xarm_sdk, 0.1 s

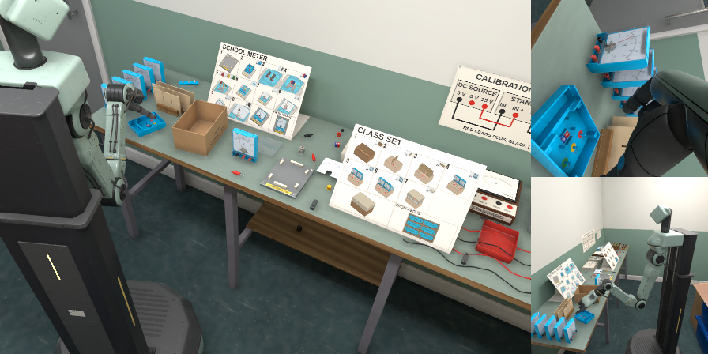R 642 11 896, 47 -45 -76, 72 69 3, 79, tips 20 -10 148, 20 122 149, 8 52 90, -13 48 80. Base. Camera -829 -600 1947, 73 5 -68, 9 -100 2
arm.set_servo_cartesian([642.5, 10.8, 896.4, 177.7, 40.5, 132.3])
arm.set_gripper_position(580)
arm.move_thumb(19.6, -10.5, 148.2)
arm.move_index(19.8, 122.0, 149.3)
arm.move_middle(7.7, 52.3, 89.9)
arm.move_ring(-13.5, 48.4, 79.8)
base.move(0.0, 0.0, 0.0)

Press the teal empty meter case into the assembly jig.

arm.set_servo_cartesian([641.9, 13.1, 891.4, 179.8, 40.0, 134.3])
arm.move_thumb(19.6, -10.6, 148.6)
arm.move_index(19.8, 122.2, 149.2)
arm.move_middle(7.7, 52.6, 90.4)
arm.move_ring(-13.5, 48.2, 80.2)
